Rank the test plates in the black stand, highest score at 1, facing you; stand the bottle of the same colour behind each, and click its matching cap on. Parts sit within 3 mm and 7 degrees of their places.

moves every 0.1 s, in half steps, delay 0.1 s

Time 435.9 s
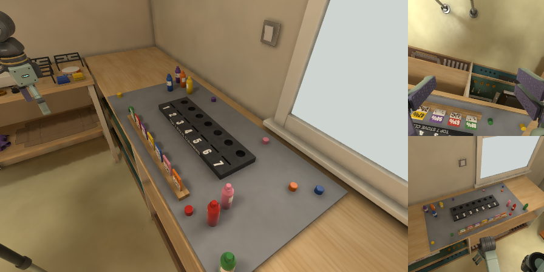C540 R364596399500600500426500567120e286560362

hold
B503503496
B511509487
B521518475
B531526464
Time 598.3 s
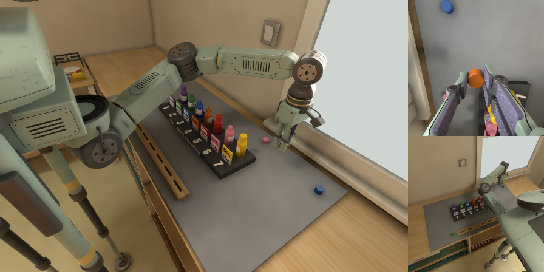C540 R563609377501600500416501446025e482561417

R426502586
R424502587
R426502586
R426502586
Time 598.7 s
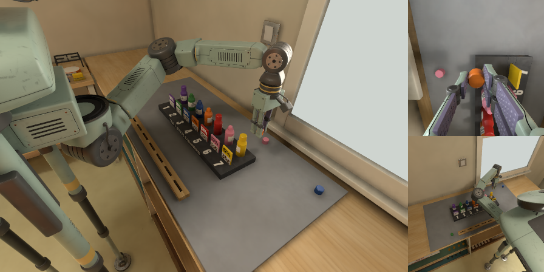C540 R548610395501600500416501446025e464562429

R426502586
R426502586
R426502587
R428500586
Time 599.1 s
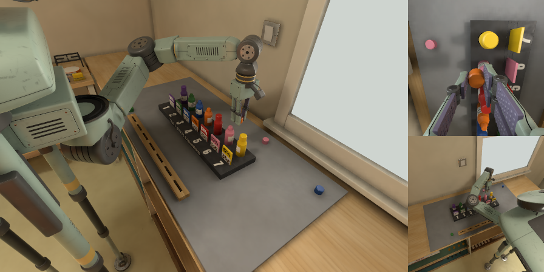C540 R532610413501600500416501446025e446564435

R426500586
R427502584
R429502584
R432506579
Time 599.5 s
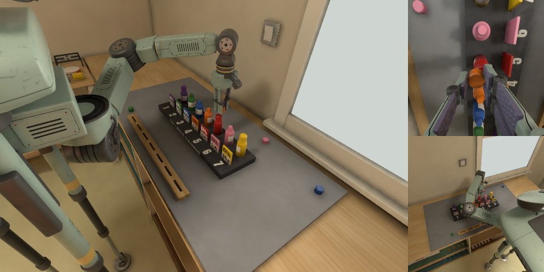C540 R519610429501600500416500446025e432566438

R439512571
R460524546
R480530523
R496522507
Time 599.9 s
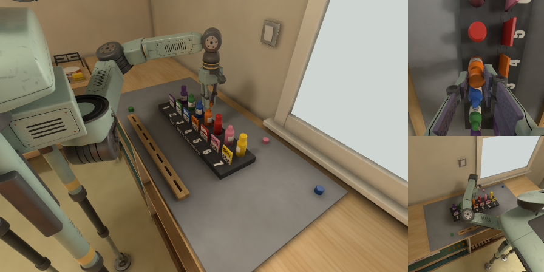C540 R508615441500600500416500445025e419570438

hold
R500500500
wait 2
R501502498
hold
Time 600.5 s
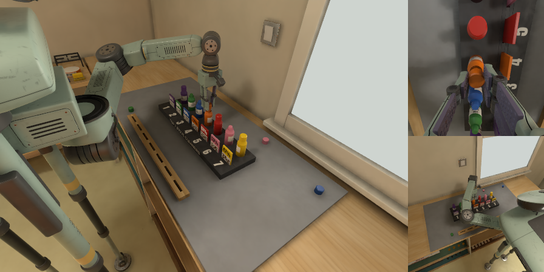C540 R508615441500600500416500446025e419570439

R500506500
R500512500
R500516500
R500518500
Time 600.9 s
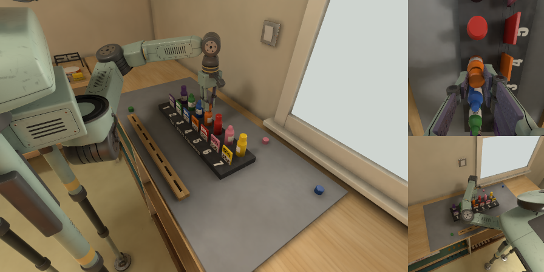C540 R508617441500600500416500446025e419571439

R500520500
R500522500
R500524500
R500528500
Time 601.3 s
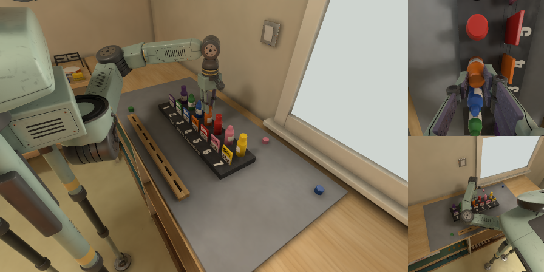C540 R508619441501600500416501446025e419572439

R500528500
R500526500
R500516500
R500506500
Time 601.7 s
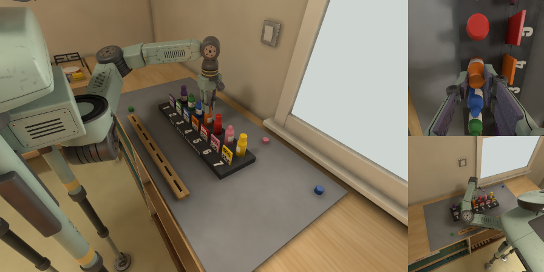C540 R508620441501600501416501445025e419573439

R500496500
R498488499497500501490
R500486500
R500492500500500500500
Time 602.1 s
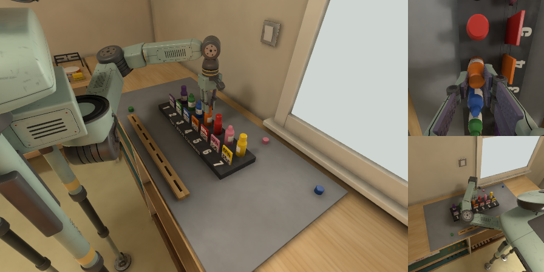C540 R508618441500600500416500445024e419572439

hold
hold
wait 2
R500506500
R501512503500500500518
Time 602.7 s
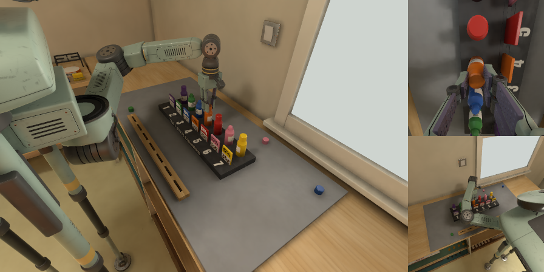C540 R508618441500600500416500446024e419572439

R501512503
hold
hold
hold
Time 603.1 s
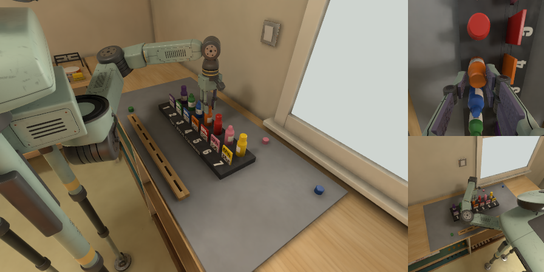C540 R508620442500600500416500446040e419573439

hold
hold
hold
R500482500
R500464500
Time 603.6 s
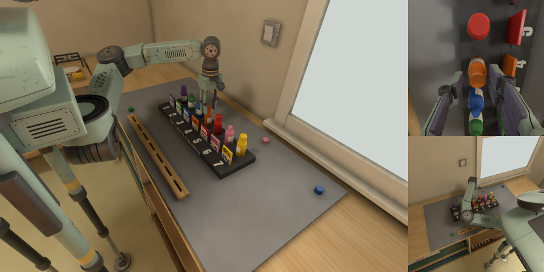C540 R508619442500600500416500445043e419572439

R500464500
R503478497500500500503
R526470490
R552458481
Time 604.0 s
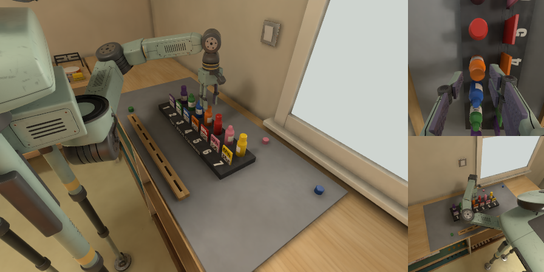C540 R510612441501600500416500445046e421569438

R577476470
R589508466
R596528464
R593532465500500500500
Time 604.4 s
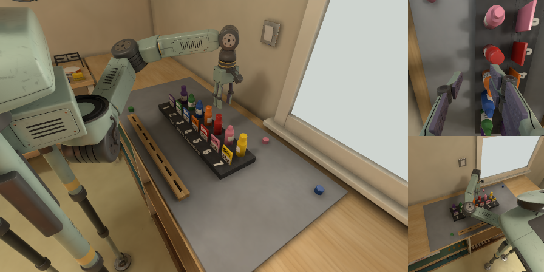C540 R527611434500600500416500445046e439567437

R596534462
R593536465
R594536463
R593536465
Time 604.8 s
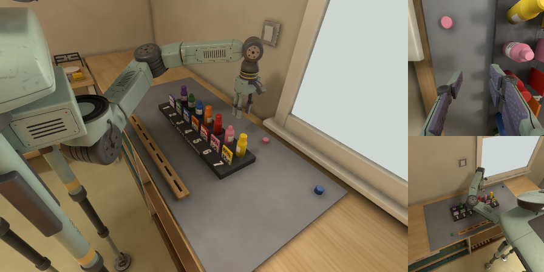C540 R547618427500600499416499446046e458570434

R591538466
R588546467
R574552471
R557558479
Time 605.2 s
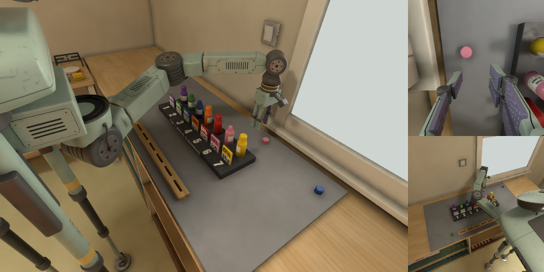C540 R565627420500600500416499446046e476575427

R533554488
R516544495
R504524499
hold
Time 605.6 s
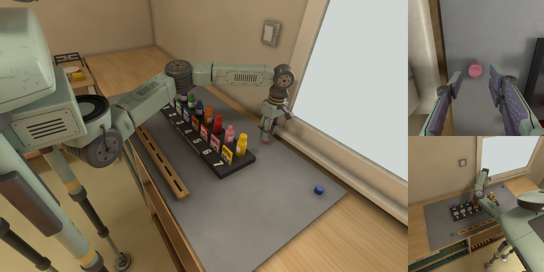C540 R570636418500600500416500446046e480579425

hold
R499518502
R499536502
R499542502
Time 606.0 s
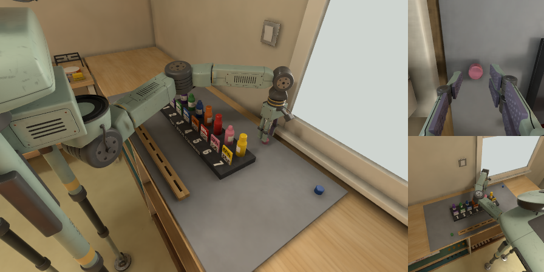C540 R570639418500600500416500446046e480581425

R500532500500500500471
R500518500
R500510500
hold
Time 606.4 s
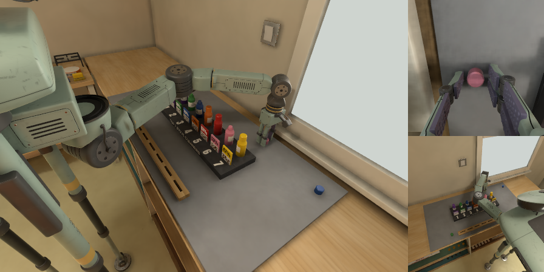C540 R570644418500600500416500446034e480583426

hold
hold
hold
hold
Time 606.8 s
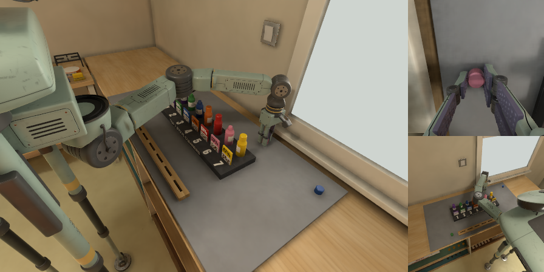C540 R570644418500600500416500446025e480583426

R500490500
R498480499
R496470499
R490464499
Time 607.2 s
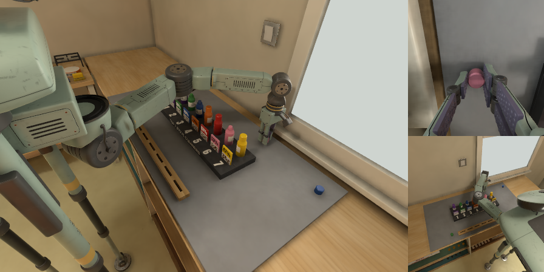C540 R570641418500600500416500446025e479581426

R470448495
R449432490
R429428486
R423436484
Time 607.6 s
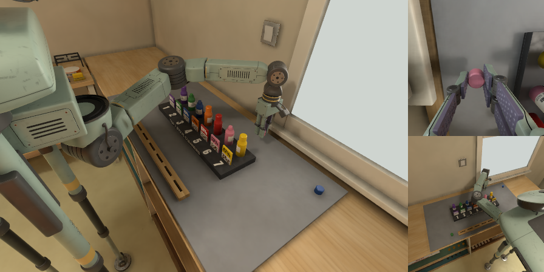C540 R560628416501600500416501446025e471574429

R417442484
R416444481
R414444481
R413448483
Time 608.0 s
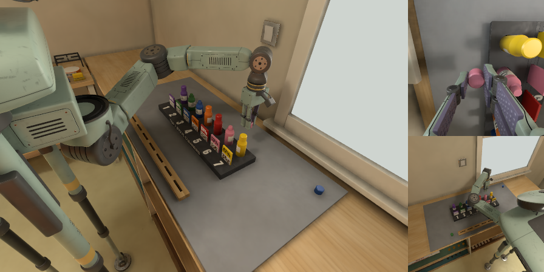C540 R545618413501600500416501446025e459569433

R417464484
R429486486
R455512490
R482528496
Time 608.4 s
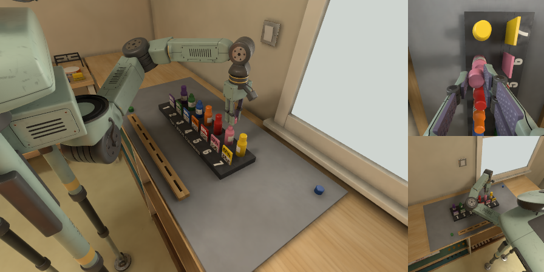C540 R529613410501600500416501446025e443565436

R496524499
hold
hold
hold
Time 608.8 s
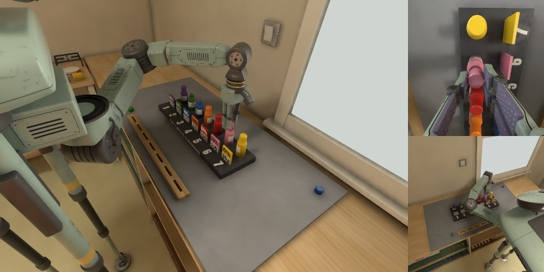C540 R528615410500600500416500446025e443566437

R502502501
R502504501
R503508499
R501510498
R500514500
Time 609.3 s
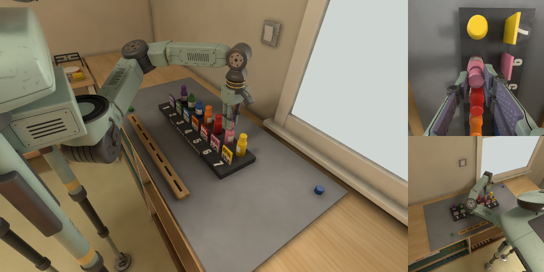C540 R529616410500600500416500446025e443567437

R499518502
R500520500
R500522500
R500524500
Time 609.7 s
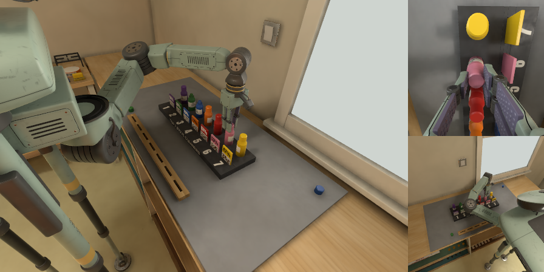C540 R529619410500600500416500446025e443568437

R500528500
hold
R499524502
R499516502
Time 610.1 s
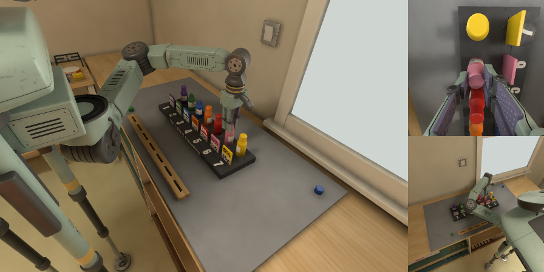C540 R529620409501600500416501446024e443568437

R499506502
R500496500
R498488499499500502490
R500486500
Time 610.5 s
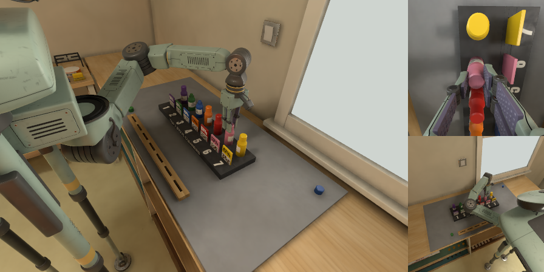C540 R529619410500600500416500446024e443568437

hold
R500498500
hold
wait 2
R502506501
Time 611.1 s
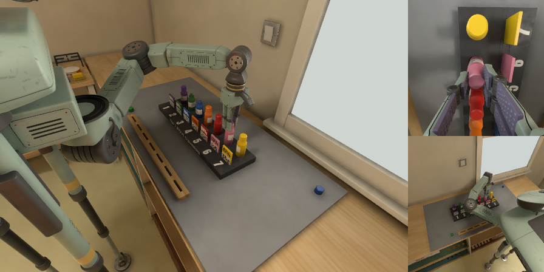C540 R529618409500600500416500446024e443567437

R502512501500500500518
R502512501
hold
R500500500
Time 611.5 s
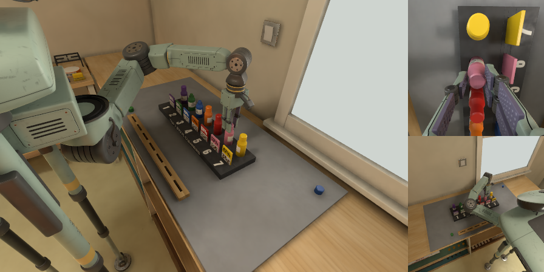C540 R529620410500600500416500446036e443568437

hold
hold
hold
hold
R500482500
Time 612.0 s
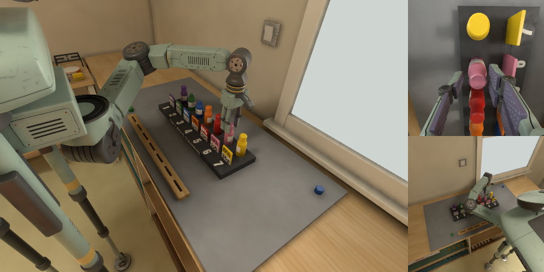C540 R529620410500600500416500446042e443568437

R500466500
R500466500
R503474497500500500503
R516460488
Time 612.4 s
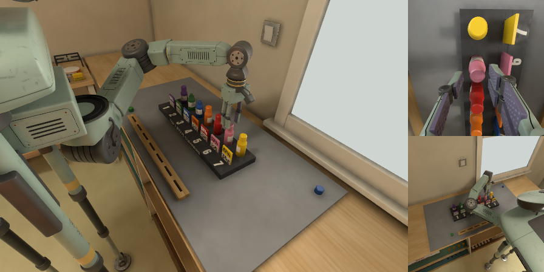C540 R529613409500600500416500446043e444565436

R533442475
R556458455
R575492442
R583522438
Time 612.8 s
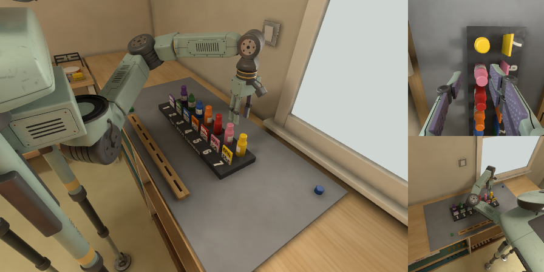C540 R540606401500600500416500446045e456561431

R583534438
R583536438
R583538438
R581538438
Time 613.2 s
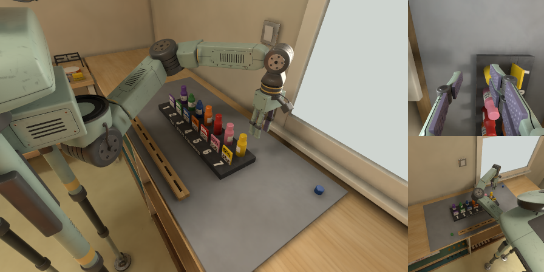C540 R557613389499600500416499446045e475563424

R581538438
R583538438
R580540440
R580538440
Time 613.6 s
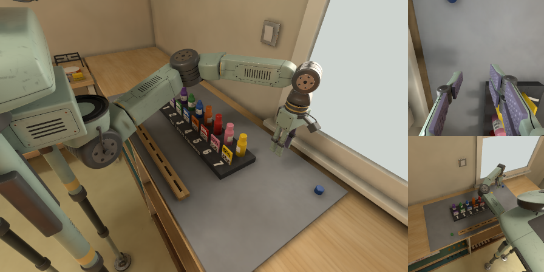C540 R574620376499600500416499445045e492568412

R580538440
R583538438
R583540438
R574540446
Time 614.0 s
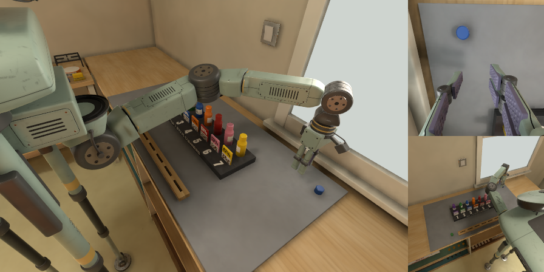C540 R591628363499600499416499445045e506574394

R564538451
R546536467
R530530478
R515518492
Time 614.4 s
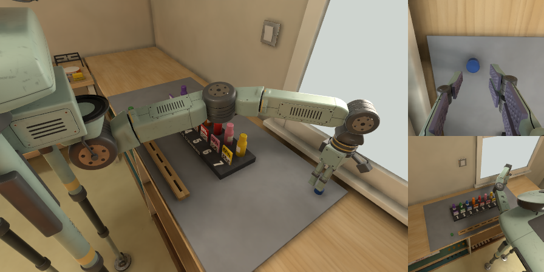C540 R600634355499600499416499446045e513579381

hold
hold
hold
R502520501
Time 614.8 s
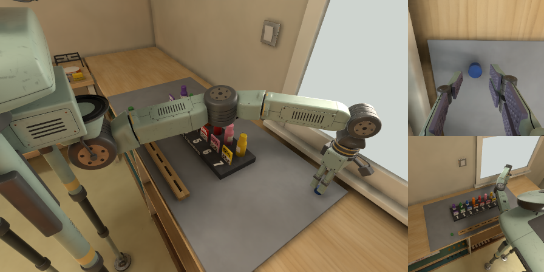C540 R601636355500600500416500446045e514580378

R502536501
R502544501
R502532501500500500472
R500518500
